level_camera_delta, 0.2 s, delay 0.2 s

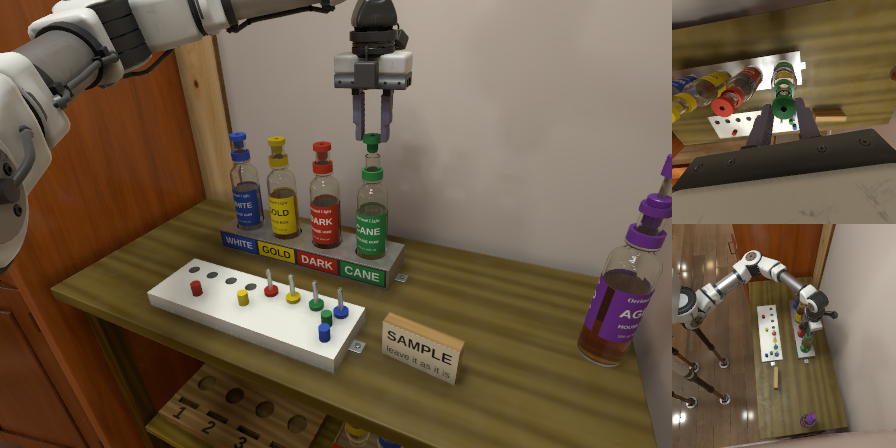R 54 178 630, 0 100 0, 93 0 -35, 31. Base. Camera 457, -2 48 88, 100 4 0

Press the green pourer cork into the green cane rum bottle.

R500514501500500500469 B500500500
